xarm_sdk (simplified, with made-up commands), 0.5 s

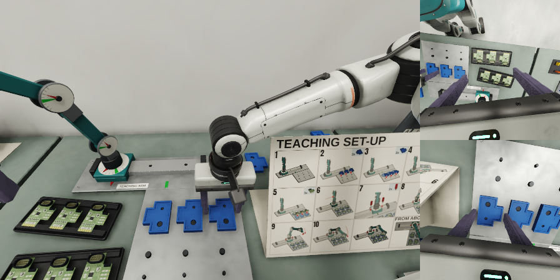R 380 -132 44, 0 -1 -100, 26 96 0, 78. L 359 260 308, 0 0 -100, 0 100 0, 128. Base. Head -18 41. Camera 150 -25 515, 72 -23 -66, -30 -95 0
right.set_servo_cartesian([379.6, -132.0, 44.0, -179.7, 0.2, 164.8])
right.set_gripper_position(515)
left.set_servo_cartesian([359.4, 260.0, 308.2, -179.9, 0.0, -179.9])
left.set_gripper_position(850)
base.move(0.0, 0.0, 0.0)
head.move(-17.5, 41.4)

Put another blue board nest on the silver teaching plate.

right.set_servo_cartesian([459.5, -157.4, 82.9, -179.9, 0.2, 165.2])
right.set_gripper_position(581)
left.set_servo_cartesian([359.6, 259.9, 308.7, -179.9, 0.0, -179.9])
head.move(-17.7, 41.3)
